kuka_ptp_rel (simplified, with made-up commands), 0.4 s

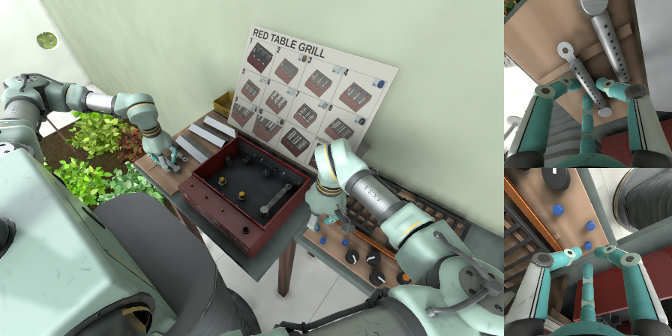R joints 82 37 -93 103 -130 102 93, 486 -171 56, 0 -1 -100, -53 85 0, 23, tips 0 -20 146, 17 10 147, -17 9 146. L joints 71 74 -91 124 -133 92 24, 352 368 17, -1 0 -100, 100 -1 -1, 25, tips 0 23 147, 18 -10 147, -16 -10 147. Torso joints 402. Base. Camera 147 -286 676, 44 47 -77, 67 -74 -7

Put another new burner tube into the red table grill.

R: GRIP(23.2)
L: GRIP(3.3)
L: SET_thumb({thumb_x 0.0, thumb_y -11.9, thumb_z -3.1})
L: SET_index({index_x -12.7, index_y 7.8, index_z -5.2})
L: SET_middle({middle_x 5.4, middle_y 2.5, middle_z -4.9})
